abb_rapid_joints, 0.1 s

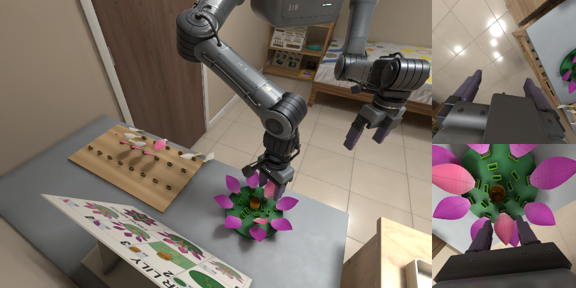R joints 70 42 -96 78 -67 -8 15, 510 -294 872, 0 3 -100, -94 -33 -1, 51. L joints 24 -13 -26 88 0 -115 28, 500 -4 990, 0 0 -100, 0 -100 0, 94. Torso joints 519. Base. Camera 847 -549 1421, -72 18 -67, 26 97 -2
T_ROB_R: MoveAbsJ [70.4,42.4,-96.0,78.1,-67.2,-8.4,15.1], vmax, fine, tool0;
T_ROB_R: g_MoveTo 51.4;
T_ROB_L: MoveAbsJ [24.4,-12.6,-25.7,87.7,0.0,-115.0,28.5], vmax, fine, tool0;
T_ROB_L: g_MoveTo 94.0;
Set_torso [518.8];
Set_base [0.0,0.0,0.0];

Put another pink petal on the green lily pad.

T_ROB_R: MoveAbsJ [71.3,44.2,-95.0,80.7,-68.9,-8.5,17.6], vmax, fine, tool0;
T_ROB_L: MoveAbsJ [24.4,-12.7,-25.8,87.7,0.0,-115.0,28.5], vmax, fine, tool0;
Set_base [0.0,-0.1,0.0];
